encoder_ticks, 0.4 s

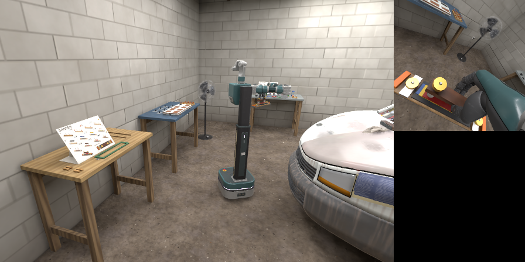R joints 88 118 -85 122 105 -58 -19, 330 -423 250, -1 1 -100, 94 35 0, 22, tips 14 27 124, 24 64 126, 7 64 125, -10 43 56, -22 42 51. Torso joints 784. Base. Camera -2171 929 768, 93 -18 -33, -20 -98 0
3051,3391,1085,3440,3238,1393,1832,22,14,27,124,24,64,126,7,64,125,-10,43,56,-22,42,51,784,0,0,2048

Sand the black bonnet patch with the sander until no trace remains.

3051,3390,1090,3441,3239,1388,1834,7,18,58,112,22,48,121,6,48,117,-10,43,55,-21,41,52,785,-12,-34,1891
